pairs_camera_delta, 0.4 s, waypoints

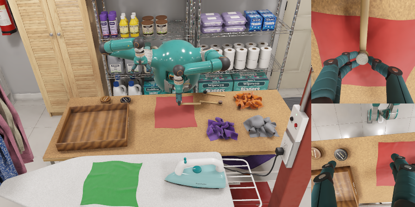R -91 -189 1837, 5 81 58, 100 -2 -6, 126, tips 0 -75 146, 12 74 147, -12 74 147. L 154 -11 1794, 6 81 58, -3 58 -81, 17, tips 0 17 145, 12 -19 146, -12 -15 146. Base. Camera 1102, -5 -81 -58

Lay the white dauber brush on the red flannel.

R: position x=+0 y=+0 z=+0 | L: position x=-65 y=-1 z=+10 rotation rx=+0.1 ry=+0.1 rz=+0.6 grip=-15 thumb thumb_x=+0 thumb_y=-9 thumb_z=-3 index index_x=+0 index_y=+9 index_z=-3 middle middle_x=+0 middle_y=+6 middle_z=-2 | base forward=+0 left=+0 turn_left=+0.0
